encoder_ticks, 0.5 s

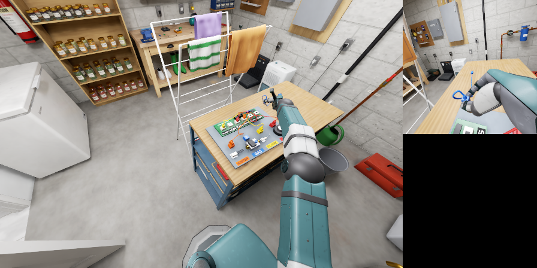R joints -41 68 36 17 65, 699 607 142, 6 77 -63, 100 -9 -2, 2, tips 15 35 124, 16 59 125, 7 45 64. Torso joints 579. Base. Head 58 52. Camera -21 237 684, 33 52 -79, 85 -53 0
1580,2820,2461,2240,2783,2,15,35,124,16,59,125,7,45,64,579,0,0,2048,2708,2640

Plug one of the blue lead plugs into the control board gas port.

1580,2819,2464,2240,2783,0,16,42,122,16,53,123,6,44,64,579,-11,0,2049,2707,2639
